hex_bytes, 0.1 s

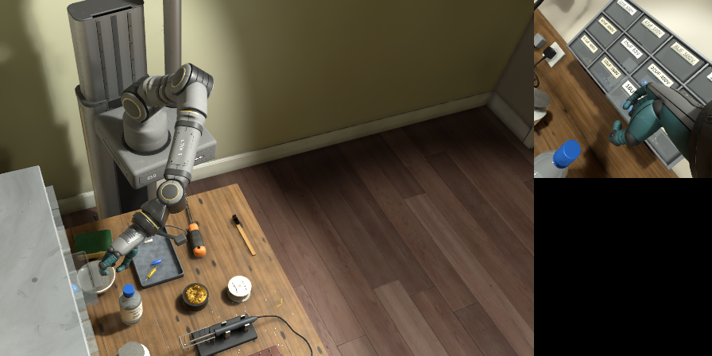R -221 1130 679, -38 82 -43, -55 -57 -61, 15, tips 14 20 91, 14 59 91, 5 36 62. Camera 2191, 8 75 66, 99 -11 0

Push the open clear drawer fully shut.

7DB84E831800800800D00800800800800800800800800800
